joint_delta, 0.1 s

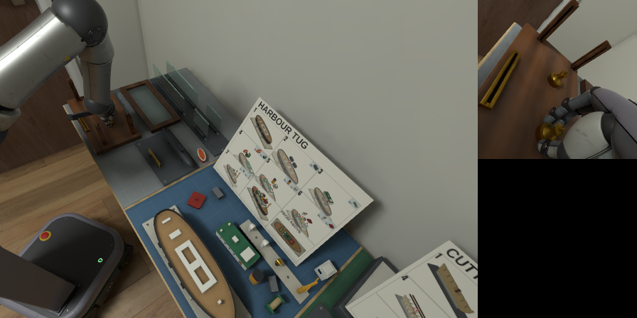R joints 125 24 7 126 156 -27 149, 412 -115 838, 0 0 -100, 82 58 0, 17, tips 10 22 104, 20 51 107, 6 53 105, -9 36 47. Torso joints 793. Base. Camera -81 -680 1565, 60 9 -80, 34 -93 15

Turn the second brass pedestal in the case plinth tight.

R499498499500503498501487t502503500i499499499m500499500r500500500 B500500500
